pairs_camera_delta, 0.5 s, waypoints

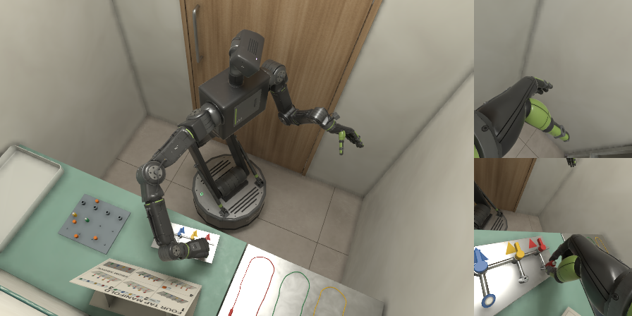R -153 391 1474, 4 50 87, 91 -37 18, 1, tips 15 36 124, 16 59 125, 7 45 63, -10 43 56, -22 41 51. L 533 -43 1619, 32 95 3, -89 31 -32, 96, tips 15 12 123, 21 -106 124, 4 -106 125, -13 -107 122, -28 -104 102. Base. Camera 1542, 3 -50 -86

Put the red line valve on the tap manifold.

R: position x=-1 y=+1 z=+3 rotation rx=-1.1 ry=+13.3 rz=+23.5 grip=-1 thumb thumb_x=+2 thumb_y=+17 thumb_z=-7 index index_x=+3 index_y=-17 index_z=-7 middle middle_x=+0 middle_y=+0 middle_z=+0 ring ring_x=+0 ring_y=+0 ring_z=+0 little little_x=+1 little_y=-1 little_z=+1 | L: position x=+0 y=+0 z=+0 | base forward=+0 left=+0 turn_left=+0.0
